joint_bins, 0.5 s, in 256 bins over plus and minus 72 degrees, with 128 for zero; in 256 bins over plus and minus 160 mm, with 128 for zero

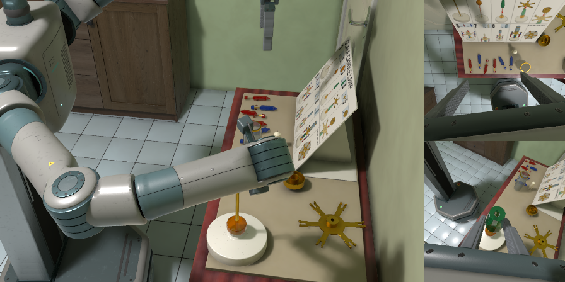R joints 94 57 -82 68 -51 101 -85, 622 -389 246, -17 62 -76, 97 26 0, 43. L joints 118 17 -103 63 115 -98 45, 706 119 342, 0 0 -100, 0 -100 0, 128. Torso joints 641. Camera 592 -1168 988, -3 78 -63, 100 2 -2

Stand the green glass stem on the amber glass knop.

124 129 128 133 127 123 129 77 128 128 128 128 128 128 128 255 128
